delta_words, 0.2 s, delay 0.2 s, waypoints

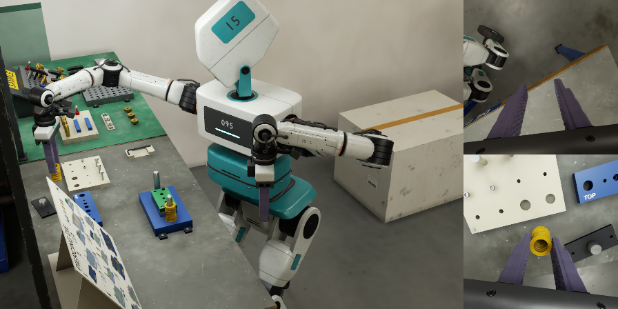R -622 1054 1736, -1 100 0, -1 0 -100, 33. L 70 976 1349, 0 100 0, -2 0 -100, 44. Base. Camera 1994, -1 51 86, 100 2 0

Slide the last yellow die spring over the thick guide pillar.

R right 48 up 19 near 11 tipaway 0 close 11 L left 1 away 1 tipaway 0 B500500500
